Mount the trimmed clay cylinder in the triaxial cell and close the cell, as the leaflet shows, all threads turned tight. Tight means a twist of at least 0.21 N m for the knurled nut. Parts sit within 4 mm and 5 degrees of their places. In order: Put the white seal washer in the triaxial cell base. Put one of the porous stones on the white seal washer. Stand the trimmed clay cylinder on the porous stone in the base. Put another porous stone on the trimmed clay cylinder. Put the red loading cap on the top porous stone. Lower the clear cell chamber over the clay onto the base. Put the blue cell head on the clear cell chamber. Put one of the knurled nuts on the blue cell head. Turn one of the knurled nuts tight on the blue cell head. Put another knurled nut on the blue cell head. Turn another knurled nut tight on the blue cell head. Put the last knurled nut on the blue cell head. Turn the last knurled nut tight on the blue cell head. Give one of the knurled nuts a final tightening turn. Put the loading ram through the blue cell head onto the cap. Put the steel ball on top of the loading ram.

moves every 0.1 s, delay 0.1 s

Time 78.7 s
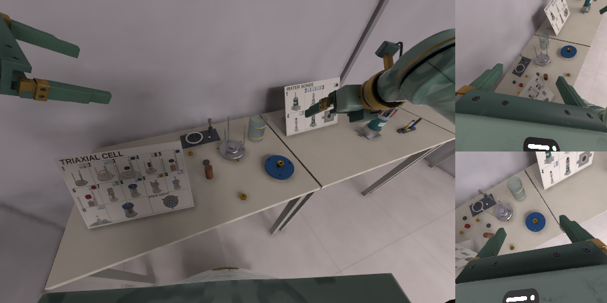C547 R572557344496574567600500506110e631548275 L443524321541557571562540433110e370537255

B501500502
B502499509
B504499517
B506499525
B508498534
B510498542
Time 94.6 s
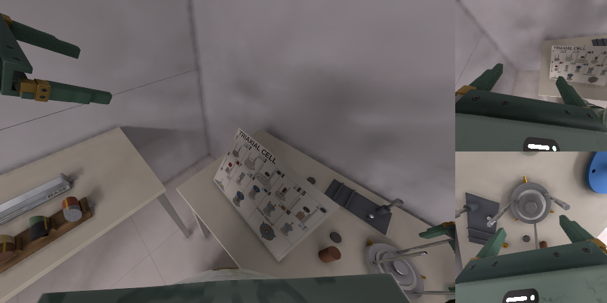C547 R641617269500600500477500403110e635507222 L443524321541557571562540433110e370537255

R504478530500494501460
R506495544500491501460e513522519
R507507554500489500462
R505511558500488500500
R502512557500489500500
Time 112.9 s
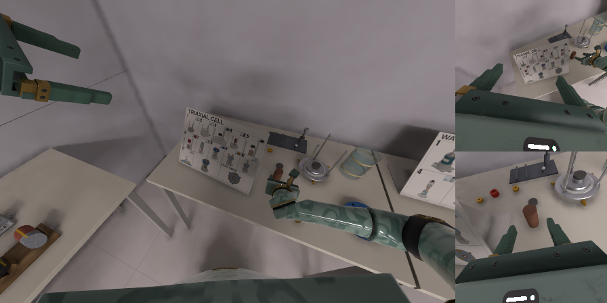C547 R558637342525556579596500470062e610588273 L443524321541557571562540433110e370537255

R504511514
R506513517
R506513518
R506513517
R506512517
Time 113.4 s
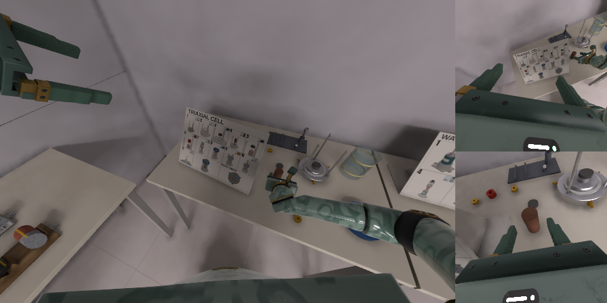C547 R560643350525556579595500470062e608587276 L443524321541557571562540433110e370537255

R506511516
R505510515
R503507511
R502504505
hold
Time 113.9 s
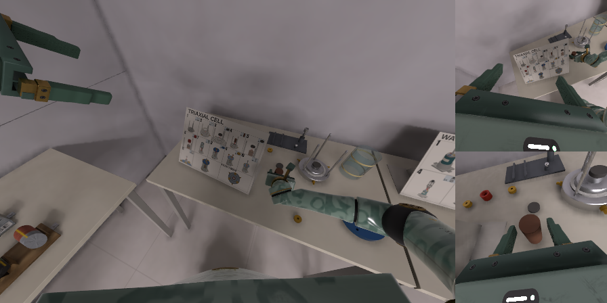C547 R563648358525556579595500470062e605587279 L443524321541557571562540433110e370537255

R501500500
R500500500500500500496
hold
hold
R501499500500500500496
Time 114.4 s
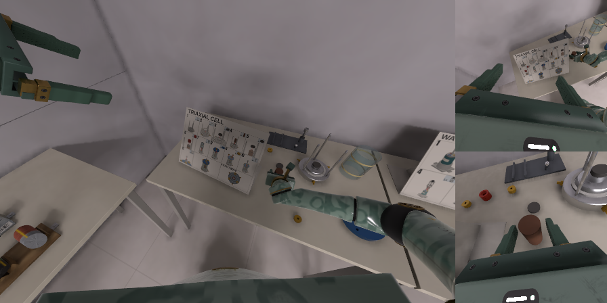C547 R563649359525556579596500470058e605587279 L443524321541557571562540433110e370537255

hold
R500500500500500500496
R500500499
R500500499500500500496
hold
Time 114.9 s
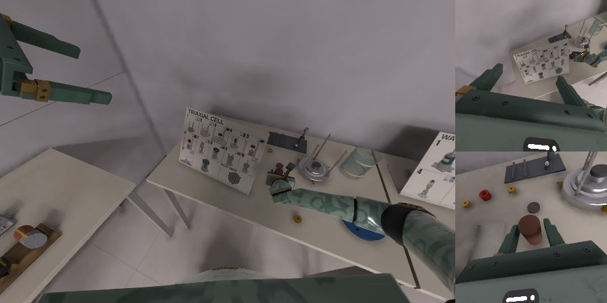C547 R563649359525556579596500470046e605587279 L443524321541557571562540433110e370537255

R500499500500500500496
hold
R500499500500500500496
hold
R500500499500500500496
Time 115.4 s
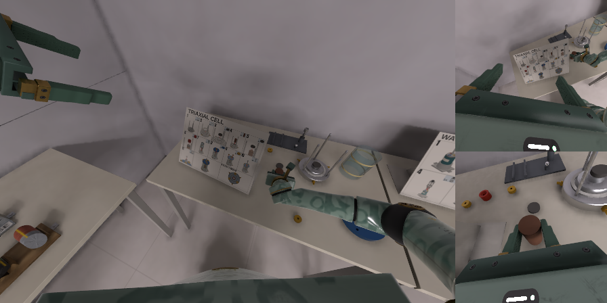C547 R563649359525556579596500470038e605587279 L443524321541557571562540433110e370537255

hold
R500500500500500500496
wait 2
R503488499e507493502
R509477499
R526475499500501500500
R544478497
R554480496
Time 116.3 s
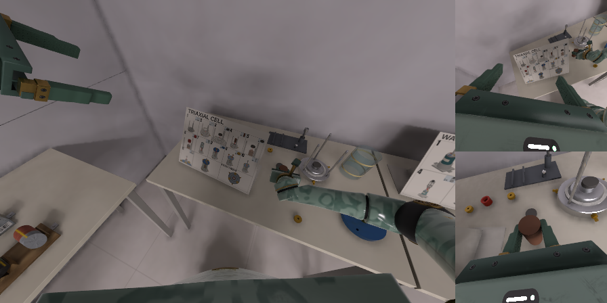C547 R569642358525556579595500470037e611582278 L443524321541557571562540433110e370537254

R557481496501501500500
R556481496500502500500
R552482496
R542486497500501500500
R530490497
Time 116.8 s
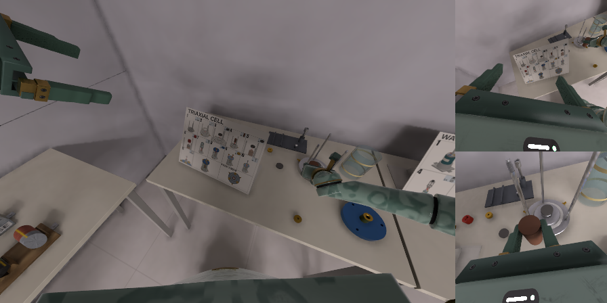C547 R599632357526556578595500468037e629566268 L443524321541557571562540433110e370537255

R518493498
R509496499
hold
R501499500
hold
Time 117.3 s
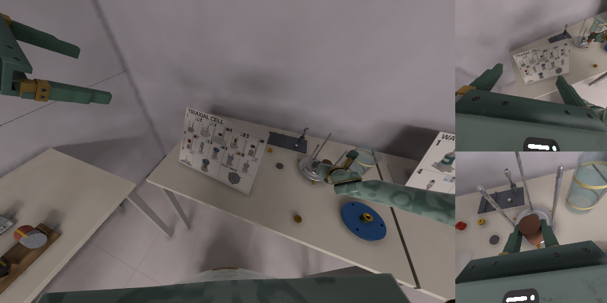C547 R608629356527556578595500468037e633561264 L443524321541557571562540433110e370537255

hold
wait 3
R503501509
R507502519501500500500
R509503524
R510503525
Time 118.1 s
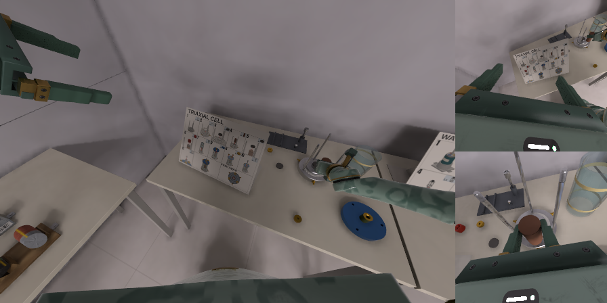C547 R609629361527556579595500468037e632562266 L443524321541557571562540433110e370537255

R509503524501500500500e492503515
R508503521
R505505513
R502506506
R501506501
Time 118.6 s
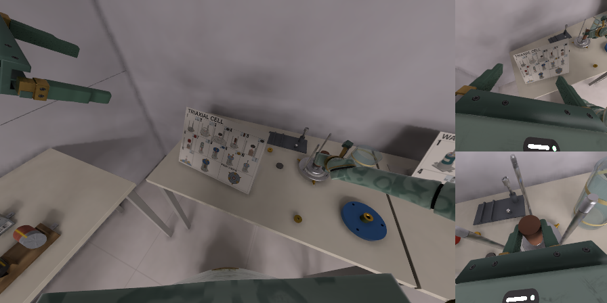C547 R614632372527555579595501468037e627564273 L443523321541557571562540433110e370537255

R500504499
hold
R500500500
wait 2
R500500500500500501513
hold
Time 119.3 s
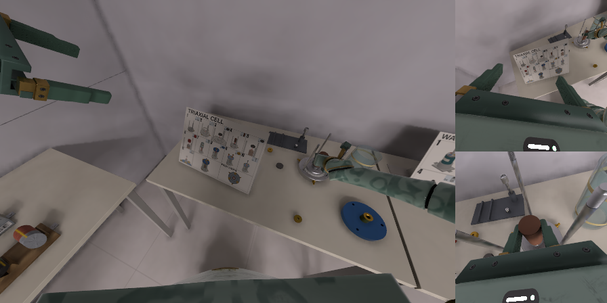C547 R614634373527555579595500468037e626566274 L443524321541557571562540433110e370537255

hold
hold
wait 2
R498495493
R495491485
R491490473
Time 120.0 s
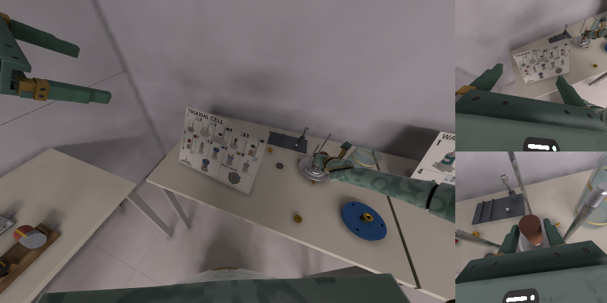C547 R613633372526555579595501468050e627565272 L443524321541557571562540433110e370537255

R487491463
R484491460
R479493464499499500500
R468499488494497501500
R457507513490495502500
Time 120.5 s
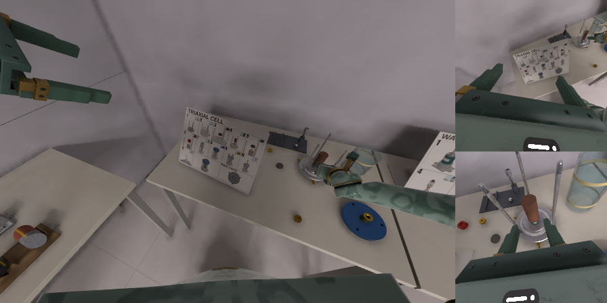C547 R606628353526556579595501468050e633561263 L443523321541557571562540433110e370537255

R449517518488494503500
R447525510487493503510
R448530505485492503500e473515530
R453532507484492504500e470511531
R469531521488493503500
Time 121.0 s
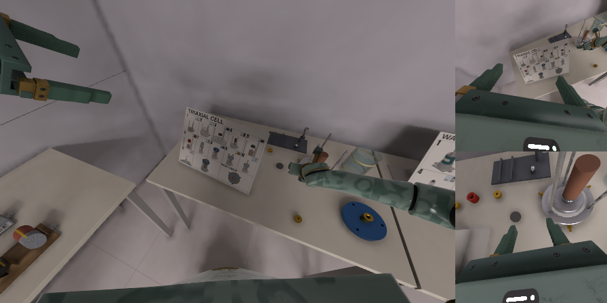C547 R579639358514574566598499480060e621569278 L443524321541557571562540433110e370537255

R487527535493496502500
R498520534
R503512526
R504506515
R503502507
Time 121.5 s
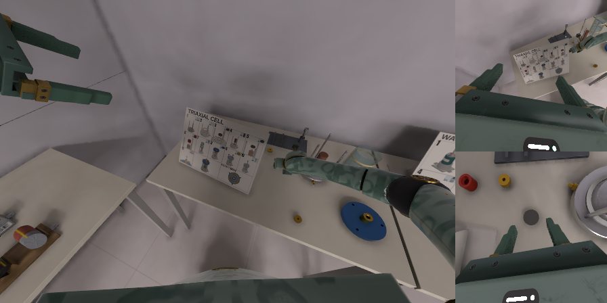C547 R570653373507582557599500487060e605574290 L443524321541557571562540433110e370537254

R502501503
R501500501
hold
hold
hold
hold
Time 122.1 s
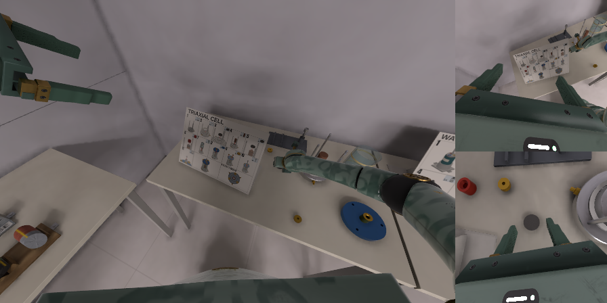C547 R571654375507582557599500487060e604575291 L443524321541557571562540433110e370537255

hold
R501506504
R501511508
R500511508
R501509507
R501507504
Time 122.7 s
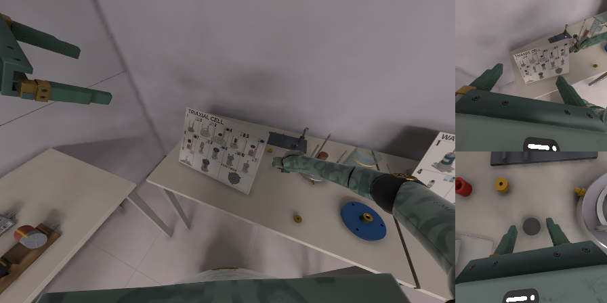C547 R571658379507582557599500487060e600576293 L443524321541557571562540433110e370537254

R501504502
hold
hold
R500499500500499500460
R500500500500500500460
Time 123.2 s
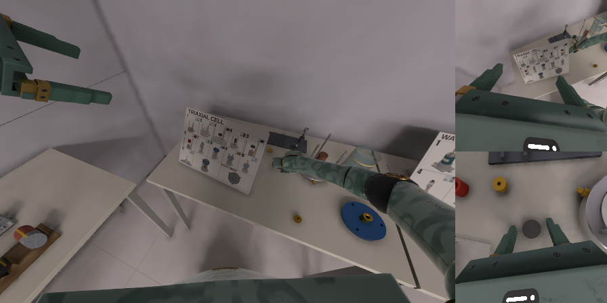C547 R572660380507582557599500487060e598577293 L443524321541557571562540433110e370537255

R500500500500500500460
R500500499500500500490
R500500499500500500490
R500500500500500500490
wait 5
R500488499
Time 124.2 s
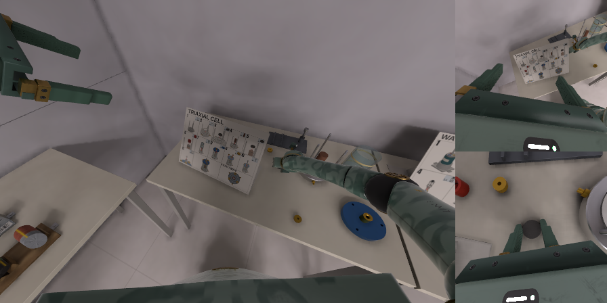C547 R571660380507582557599500487036e598577294 L443524321541557571562540433110e370537255

R499476496
R498467485
R497463473
R498461466
R503461464499502500500
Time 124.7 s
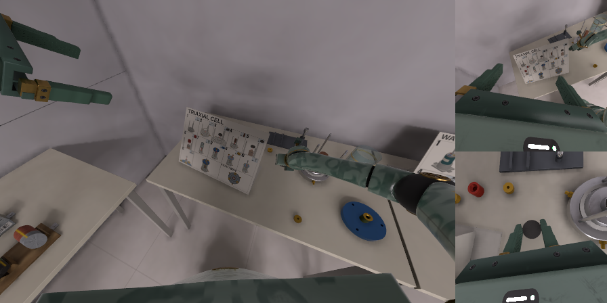C547 R571644371507582557599500487036e609572290 L443524321541557571562540432110e370537255

R517465466499504500500
R531470470499506500500
R541475473500507500500
R546478475500508500500
R548479477499508500500
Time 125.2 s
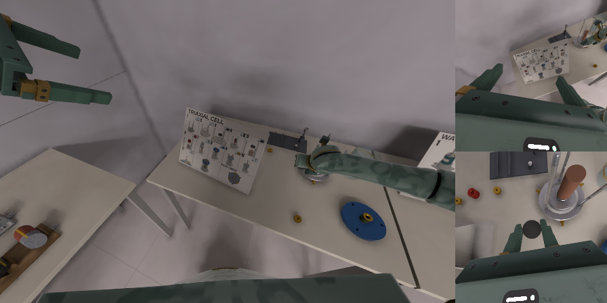C547 R586627354513582556598500478036e626561277 L443524321541557571562540432110e370537254

R547480483499508500500
R541485503500506500500
R534491523500503500500
R523496529500502499500
R512498524
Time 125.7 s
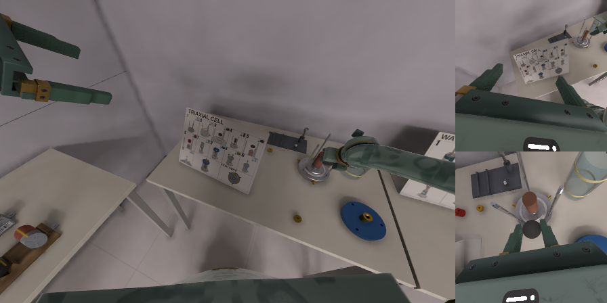C547 R608620356518582554595500468036e635552267 L443524321541557571562540433110e370537255

R505499514
R502499507
hold
hold
hold
hold
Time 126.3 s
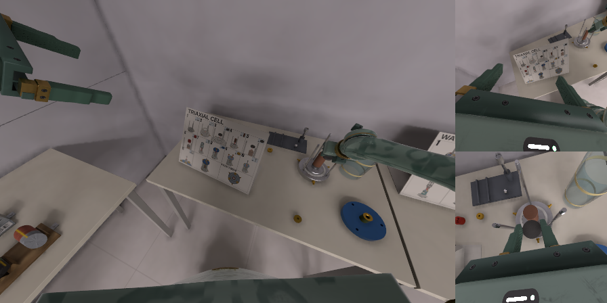C547 R610619362519582554595500468036e632553270 L443524321541557571562540433110e370537255

hold
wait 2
R504503509
R507507519
R508508523
R508508521
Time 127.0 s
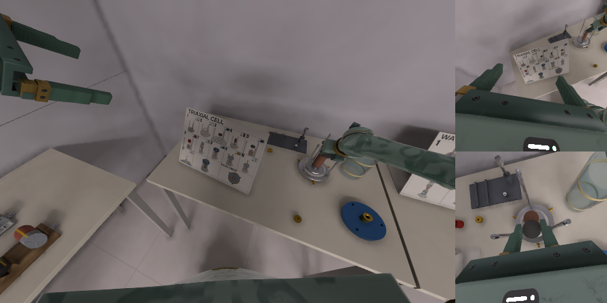C547 R612622367519582554595500468036e631554273 L443524321541557571562540433110e370537255

R505509514
R503508506
R501507502
R500505500
hold
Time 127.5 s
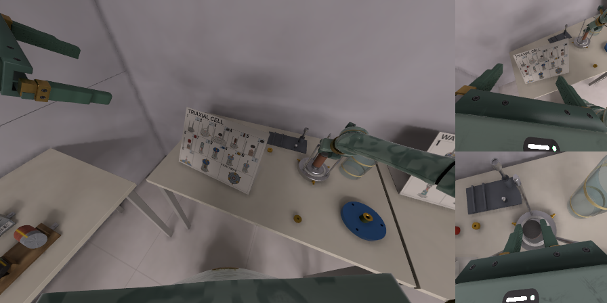C547 R614626373519582554595500467036e627558278 L443524321541557571562540433110e370537255

hold
hold
R500501500500500500514
hold
hold
hold
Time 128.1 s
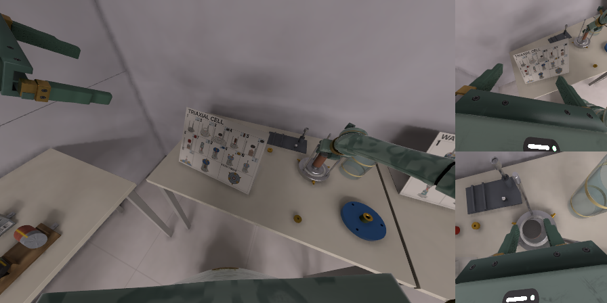C547 R614627373519582554595500467050e627558278 L443524321541557571562540433110e370537255

R499496498
R498491494
R496483489
R495475484
R493470480
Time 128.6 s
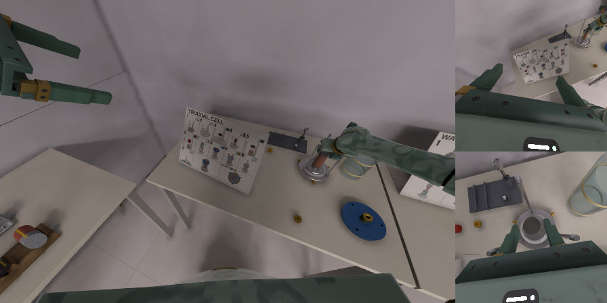C547 R613624371519582554595500467050e629556276 L443524321541557571562540433110e370537254

R492467478
R492466480
R494466483
R496471488
R498477495499500501500
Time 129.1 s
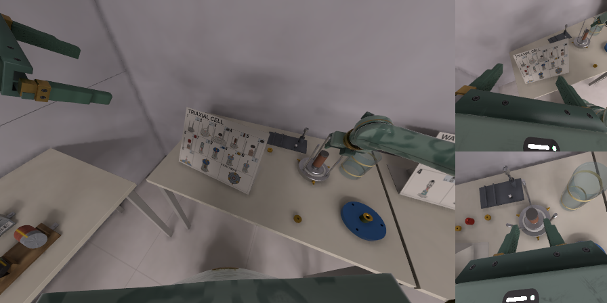C547 R609607360519581555595500468050e635548267 L443524321541557571562540433110e370537255

R499484499
R500491500
R501496500
R500498500
hold
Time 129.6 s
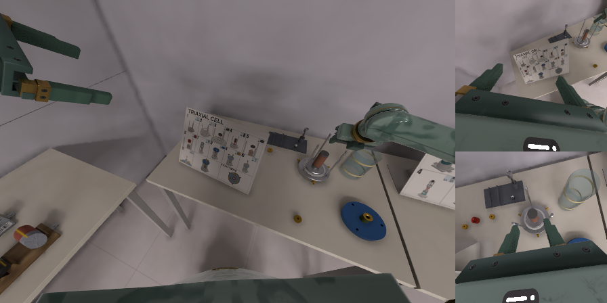C547 R609597358518582554595500468050e636545266 L443524321541557571562540433110e370537255

R500499500
hold
B501500501
B504499505
B508497511
B512496517
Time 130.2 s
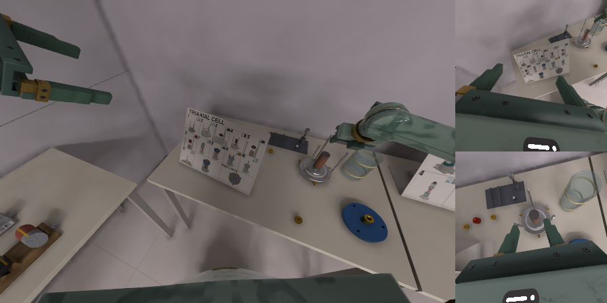C546 R609597358518582554595500468050e636545265 L443524321541557571562540433110e370537255

B516496522
B519495526
B523493530
B526493534
B528492537
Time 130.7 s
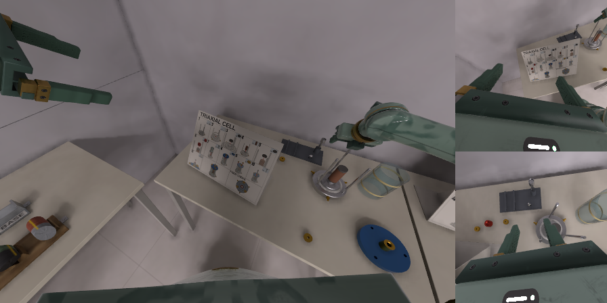C546 R609597358518582554595500468050e636545263 L443524321541557571562540433110e370537255

B529492539
B530492541
B530492541
B530492540
B529492539
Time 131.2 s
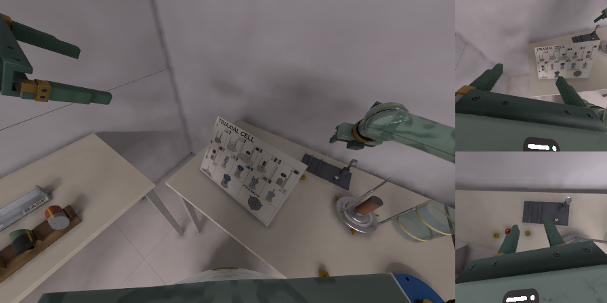C547 R609597358518582554595500468050e636545262 L443524321541557571562540433110e370537255

B528492537
B526493534
B523494530
B519494526
B515495522
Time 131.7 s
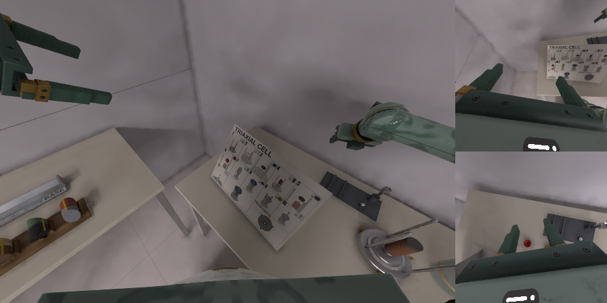C547 R609597358518582554595500468050e636545263 L443524321541557571562539432110e370537254

B512496516
B508498510
B504499505
hold
hold
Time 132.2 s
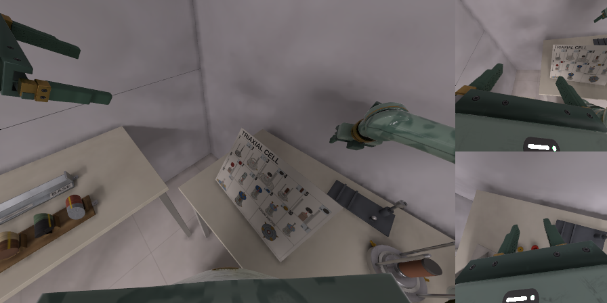C547 R609597358518582554595500468050e636545266 L443524321541557571562539432110e370537254

hold
hold
hold
hold
hold
R497511494500496500510
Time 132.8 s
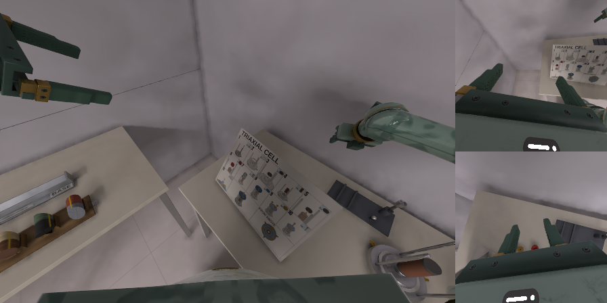C547 R609597358518582554595500468050e636545266 L443524321541557571562540433110e370537255

R494525489500491500500
R491537484500486500500
R489544480500483500500
R489547478500483500500
R488548477500483501500
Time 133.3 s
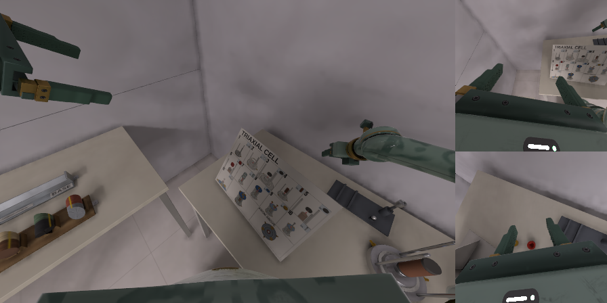C547 R605612352508582557599500487060e638547261 L443524321541557571562540433110e370537255

R488547477500483501500
R488547478500483500500
R489546479500485500500
R490542480500487500500
R492532484500490500500
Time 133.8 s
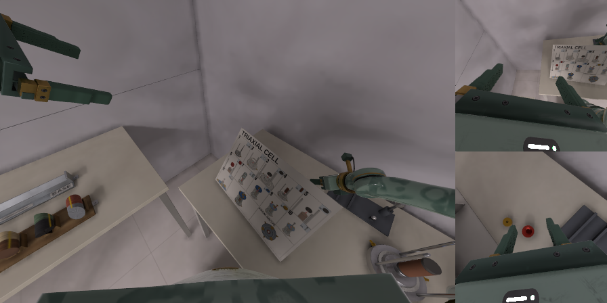C547 R599639340490582556598500518060e637553258 L443524321541557571562540433110e370537255

R495522488500493501500
R497512493500496501500
R499506496500498500500
hold
R500500500
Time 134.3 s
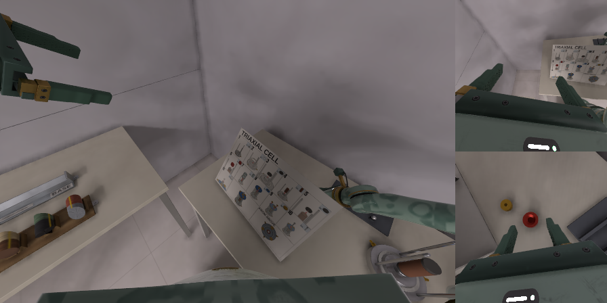C547 R596650334483582555596500530060e636557258 L443524321541557571562540433110e370537255

hold
hold
R500500500
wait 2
R498508504
R495516509
R495518511
R496516510
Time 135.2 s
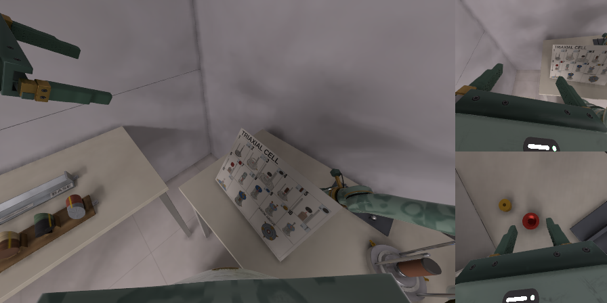C547 R595654336483582555595500530060e634561261 L443524321541557571562540433110e370537255

R498511507
R499506504
hold
hold
R500499500500500500460
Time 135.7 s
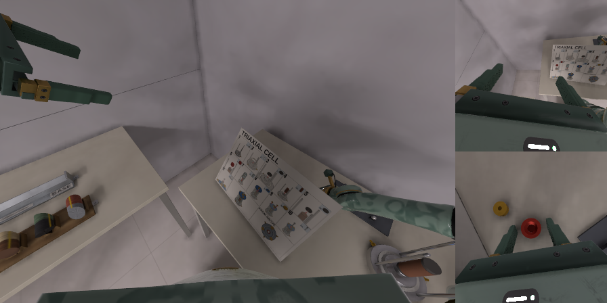C547 R594660340483582555596500530060e631565264 L443524321541557571562540433110e370537255

R500499500500500500460
R500500500500500500460
R500500500500500500490
R500500500500500500490
R500500500500500500490
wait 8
R500488501
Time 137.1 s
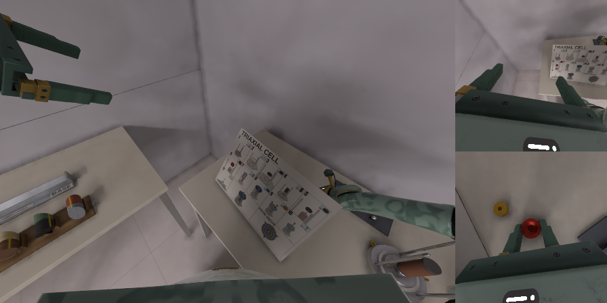C547 R594660340483582555596500530037e631565264 L443524321541557571562540433110e370537255

R499473501
R500458500
R500448499
R500443499500500500500
R499442501
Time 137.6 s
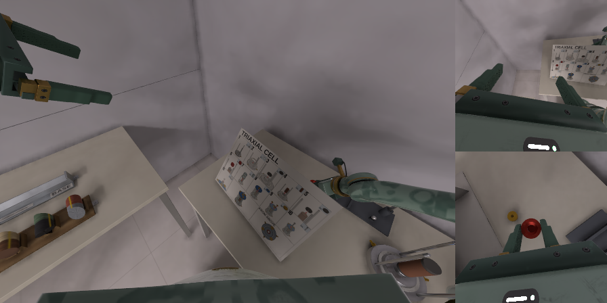C547 R594639340483582555596500529037e636555261 L443524321541557571562540433110e370537255

R499441501
R500440501
R500441501
R500444500
R499454500
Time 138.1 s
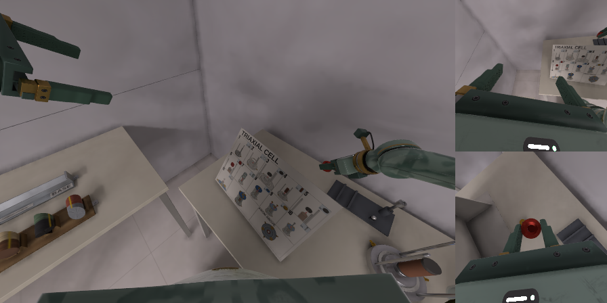C547 R594607340483582555595500530037e641541252 L443524321541557571562540433110e370537255

R499467501
R500480501
R500489500
hold
hold
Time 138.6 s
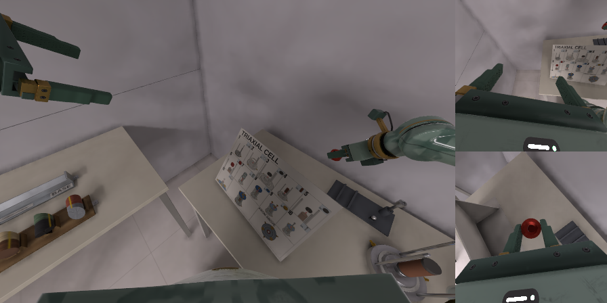C547 R594593340483582555595500530037e641538249 L443524321541557571562540433110e370537255

hold
B497501496
B489504485
B478507470
R500497496 B467511456
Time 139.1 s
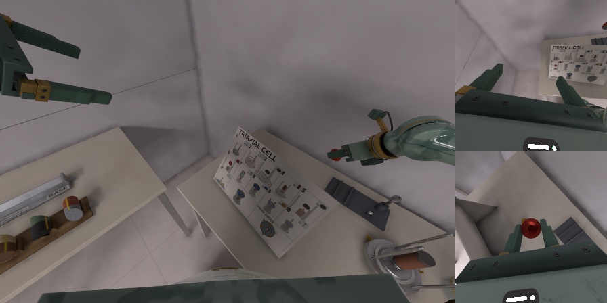C547 R594594340483582554595500530037e641538248 L443524321541557571562539432110e369537253

B459515445
B453517437
B450519432
B450519432
B452517436
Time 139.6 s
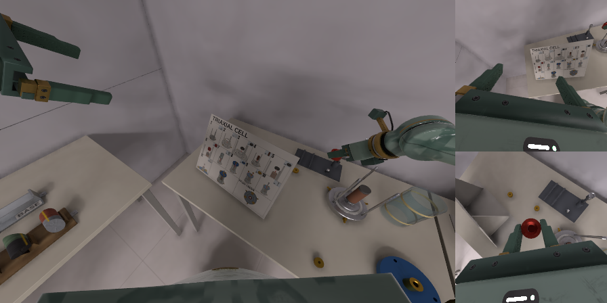C547 R594593340483582555595500530037e641538255 L443524321541557571562540433110e369537254

B458515444
B466512455
B477508469
B489504484
hold
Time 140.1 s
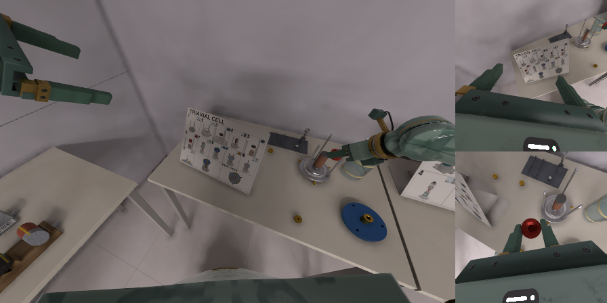C546 R594593340483582555595500530037e642538251 L443524321541557571562540433110e370537256

hold
hold
hold
hold
hold
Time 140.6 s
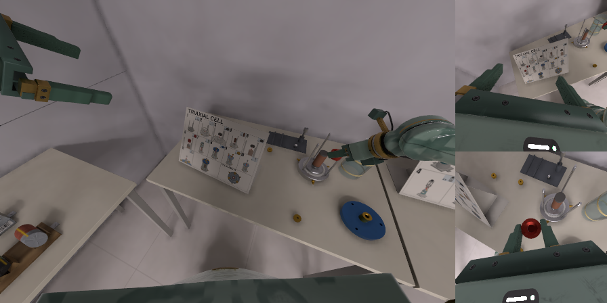C547 R594593340483582555595500530037e641538249 L443524321541557571562540433110e370537255

hold
hold
hold
R509503511500510500500
R519510521500522500500
